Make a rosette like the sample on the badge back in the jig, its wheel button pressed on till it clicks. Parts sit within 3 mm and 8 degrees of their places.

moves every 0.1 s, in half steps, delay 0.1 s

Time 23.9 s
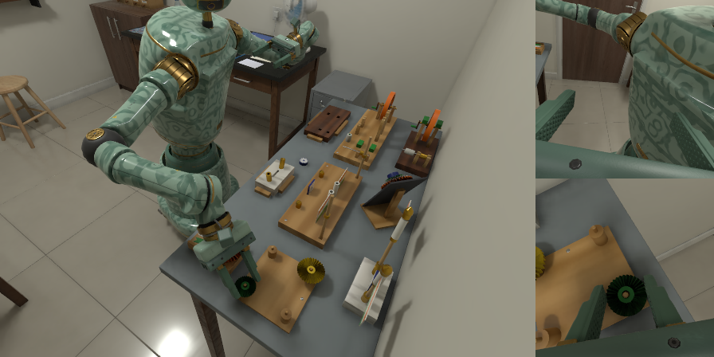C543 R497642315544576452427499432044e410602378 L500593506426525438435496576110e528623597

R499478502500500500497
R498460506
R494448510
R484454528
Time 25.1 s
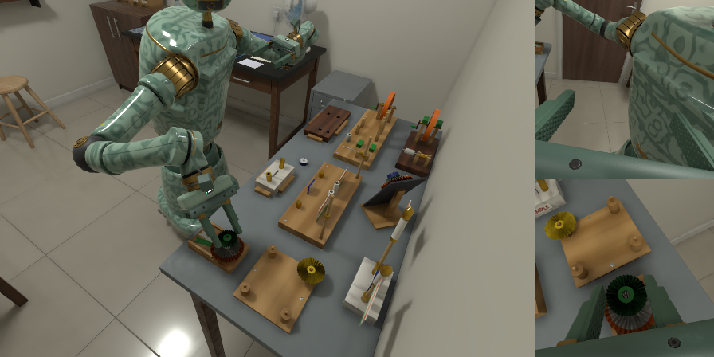C543 R485632338544576452427499432044e396614387 L500593506426525438435496576110e528623597

R497522503
R500518500
R500512500
R499506502
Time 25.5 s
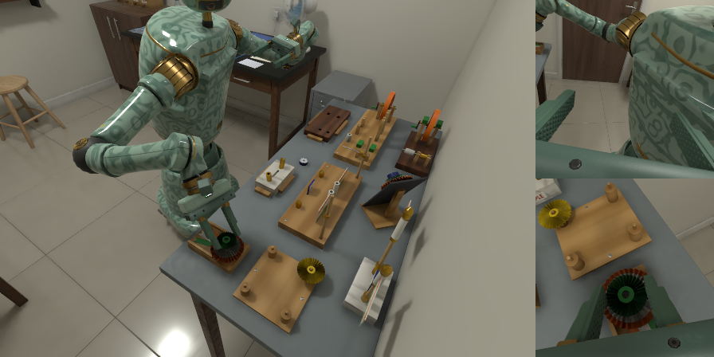C543 R484637339544576452427500432044e395616388 L500593506426525438435497576110e528623597

hold
hold
hold
R500504500
R500508500
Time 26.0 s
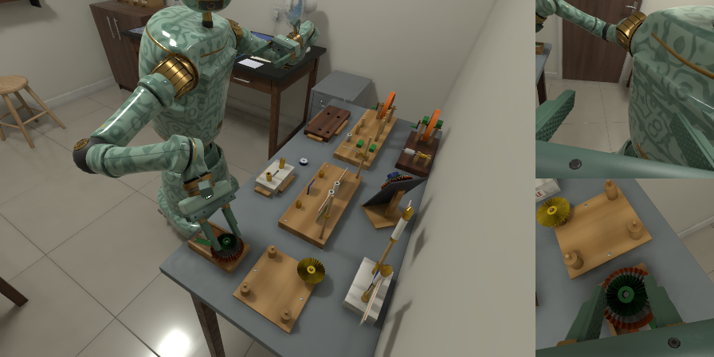C543 R484637339544576452427500432044e395616388 L500593506426525438435497576110e528623597

R498510499
R497508501501500498514
hold
hold
